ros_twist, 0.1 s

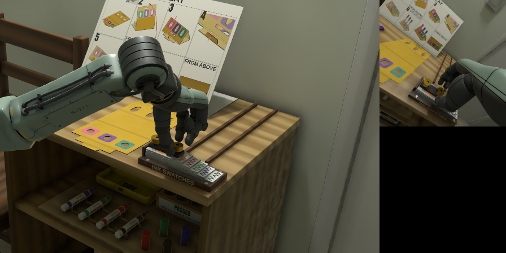R 523 -237 63, 15 3 -99, 95 26 16, 32, tips 19 30 148, 31 81 149, 8 82 150, -13 49 78. Camera -122 -898 537, 65 63 -43, 73 -68 9

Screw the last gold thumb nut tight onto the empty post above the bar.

twist: {linear: {x: 0.006, y: -0.004, z: -0.001}, angular: {x: 0.03, y: -0.02, z: 0.70}}
gripper: {position: 0.032}
thumb: {thumb_x: 0.000, thumb_y: 0.000, thumb_z: 0.000}
index: {index_x: 0.000, index_y: 0.000, index_z: 0.000}
middle: {middle_x: 0.000, middle_y: 0.000, middle_z: 0.000}
ring: {ring_x: 0.000, ring_y: -0.001, ring_z: 0.010}
